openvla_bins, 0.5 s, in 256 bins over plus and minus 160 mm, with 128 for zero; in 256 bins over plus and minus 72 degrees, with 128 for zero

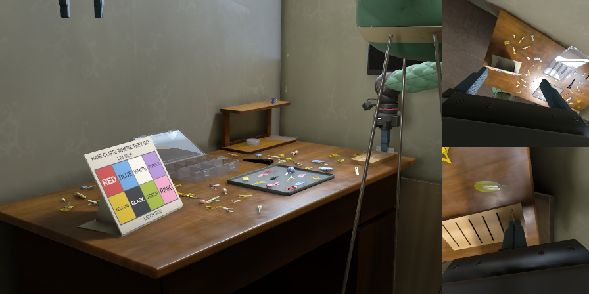R 550 2 2031, 0 98 21, 64 -16 75, 1. L -327 -318 1435, 0 98 20, 46 -18 87, 110. Base. Camera 450, 0 -98 -20

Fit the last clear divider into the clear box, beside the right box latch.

115 96 116 128 128 128 0 128 128 128 128 128 128 255 128 128 128
